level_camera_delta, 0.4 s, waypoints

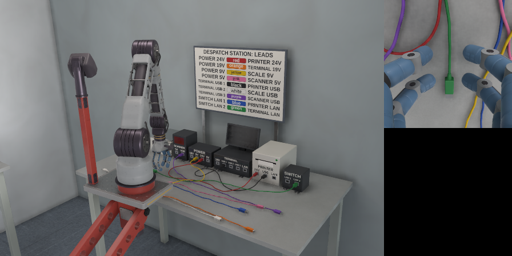R -193 809 1839, 0 100 0, -66 0 -76, 32, tips 18 -24 147, 18 24 146, -18 24 147, -18 -23 146. Base. Camera 1661, -1 31 95, 100 4 0

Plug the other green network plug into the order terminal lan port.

R474536520500504500478t500508497i500489497m500488497r500511497 B500500500
